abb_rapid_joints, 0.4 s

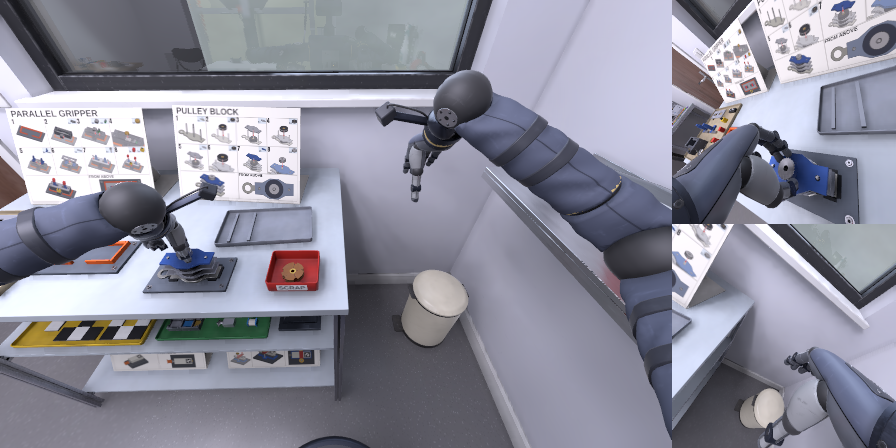R joints 87 29 -64 92 -124 95 -126, 620 -113 202, 0 0 -100, 100 0 0, 96, tips 15 -12 123, 21 106 124, 4 106 125, -13 107 122, -28 104 102. L joints 83 79 -80 128 53 -96 93, 457 388 88, 1 0 -100, -68 -73 -1, 31, tips 15 -24 124, 24 -70 125, 6 -70 125, -10 -40 66, -21 -39 59. Torso joints 632. Base. Camera 135 8 490, 74 8 -66, 11 -99 0
T_ROB_R: MoveAbsJ [87.4,28.7,-63.8,92.3,-123.9,95.1,-126.0], vmax, fine, tool0;
T_ROB_R: g_MoveTo 96.0;
T_ROB_R: Set_thumb [15.0,-12.0,123.1];
T_ROB_R: Set_index [21.1,105.6,124.2];
T_ROB_R: Set_middle [4.0,106.3,125.3];
T_ROB_R: Set_ring [-12.5,106.7,121.6];
T_ROB_R: Set_little [-28.1,104.3,102.2];
T_ROB_L: MoveAbsJ [83.2,78.6,-80.4,128.0,53.3,-95.8,93.3], vmax, fine, tool0;
T_ROB_L: g_MoveTo 30.9;
T_ROB_L: Set_thumb [15.1,-23.9,124.3];
T_ROB_L: Set_index [24.2,-69.8,125.2];
T_ROB_L: Set_middle [6.2,-69.7,125.3];
T_ROB_L: Set_ring [-10.2,-39.9,65.7];
T_ROB_L: Set_little [-21.1,-39.0,59.4];
Set_torso [631.5];
Set_base [0.0,0.0,0.0];

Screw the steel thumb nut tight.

T_ROB_R: MoveAbsJ [87.4,28.7,-63.7,92.4,-123.9,95.2,-126.0], vmax, fine, tool0;
T_ROB_L: MoveAbsJ [83.3,78.2,-80.4,127.8,53.5,-96.3,92.9], vmax, fine, tool0;
T_ROB_L: g_MoveTo 22.0;
T_ROB_L: Set_thumb [15.2,-28.9,124.3];
T_ROB_L: Set_index [24.2,-64.8,125.2];
T_ROB_L: Set_middle [6.2,-64.7,125.3];
T_ROB_L: Set_ring [-10.2,-39.8,65.4];
T_ROB_L: Set_little [-20.8,-39.1,59.5];
